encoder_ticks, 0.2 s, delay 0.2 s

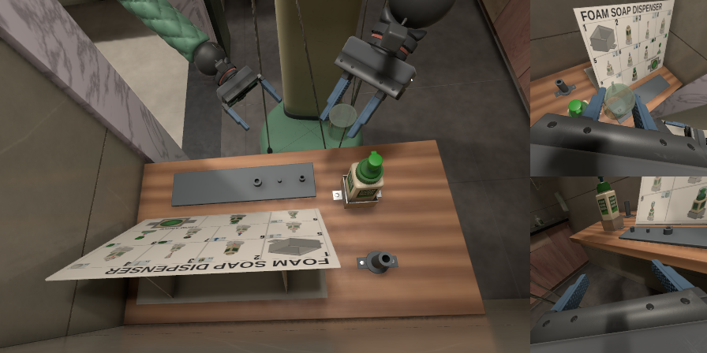R joints -22 52 -50 117 57 15 139, 307 -131 27, 62 74 -27, 76 -65 -1, 110. L joints -24 -3 -13 142 15 -71 154, 475 54 255, 65 -46 -61, -57 -82 0, 45. Torso joints 930. Camera 752 8 690, -36 -15 -92, -12 99 -12
1797,2641,1483,3383,2700,2216,3632,110,1780,2018,1903,3663,2221,1235,3801,45,930

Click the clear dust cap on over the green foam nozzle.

1797,2640,1484,3383,2700,2214,3630,110,1793,2031,1928,3658,2250,1229,3799,42,930
